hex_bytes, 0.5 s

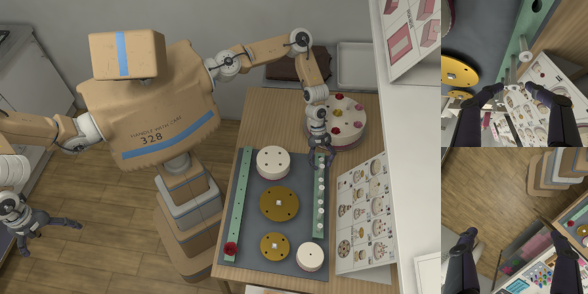R -556 836 328, 0 100 0, 88 0 48, 126, tips 0 -74 146, 0 74 147. L 289 1197 738, 12 85 -51, 98 0 22, 36, tips 0 27 146, 0 -26 146. Base. Camera 1322, -9 81 58, 99 11 0

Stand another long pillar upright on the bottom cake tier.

80080080080080080000080080080080080080085980088580D804801D318007A37FF8008547FF800800800
